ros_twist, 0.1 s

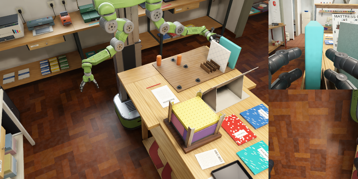R 128 -473 806, 2 -14 -99, 0 99 -14, 126, tips 18 -74 147, 18 74 147, -18 74 147, -18 -74 147. L 337 746 1028, 100 4 0, 4 -100 0, 35, tips 18 26 146, 18 -26 146, -18 -25 147, -18 26 147. Base. Camera 1530 -565 2070, -67 25 -70, 40 92 -6

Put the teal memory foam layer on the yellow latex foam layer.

right_twist: {linear: {x: 0.000, y: 0.000, z: 0.000}, angular: {x: 0.00, y: 0.00, z: 0.00}}
right_gripper: {position: 0.126}
right_thumb: {thumb_x: 0.000, thumb_y: 0.000, thumb_z: 0.000}
right_index: {index_x: 0.000, index_y: 0.000, index_z: 0.000}
right_middle: {middle_x: 0.000, middle_y: 0.000, middle_z: 0.000}
right_ring: {ring_x: 0.000, ring_y: 0.000, ring_z: 0.000}
left_twist: {linear: {x: 0.000, y: 0.000, z: 0.000}, angular: {x: 0.00, y: 0.00, z: 0.00}}
left_gripper: {position: 0.033}
left_thumb: {thumb_x: 0.000, thumb_y: -0.025, thumb_z: 0.000}
left_index: {index_x: 0.000, index_y: 0.025, index_z: 0.000}
left_middle: {middle_x: 0.000, middle_y: 0.024, middle_z: 0.001}
left_ring: {ring_x: 0.000, ring_y: -0.030, ring_z: 0.000}
cmd_vel: {linear: {x: 0.000, y: 0.000}, angular: {z: 0.00}}
